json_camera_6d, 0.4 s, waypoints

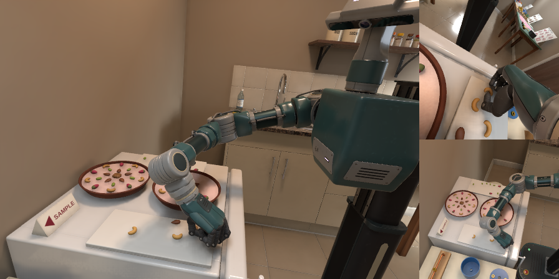R -7 259 545, -10 94 34, 96 17 -21, 11, tips 18 29 106, 18 65 108, 6 44 74, -10 41 65, -21 38 59. Base. Camera 432, 9 -94 -33
{"arm": {"position": [-0.007, 0.259, 0.545], "rotation": [0.259, -0.304, 0.917, 0.961, 0.175, -0.213], "gripper": 0.011, "thumb": [0.018, 0.029, 0.106], "index": [0.018, 0.065, 0.108], "middle": [0.006, 0.044, 0.074], "ring": [-0.010, 0.041, 0.065], "little": [-0.021, 0.038, 0.059]}, "base": [0.000, 0.000, 0.000]}

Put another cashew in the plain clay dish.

{"arm": {"position": [-0.007, 0.258, 0.544], "rotation": [0.259, -0.304, 0.917, 0.961, 0.175, -0.213], "gripper": 0.004, "thumb": [0.017, 0.034, 0.106], "index": [0.019, 0.059, 0.108], "middle": [0.006, 0.044, 0.074], "ring": [-0.010, 0.041, 0.066], "little": [-0.021, 0.039, 0.059]}, "base": [0.000, 0.000, 0.000]}
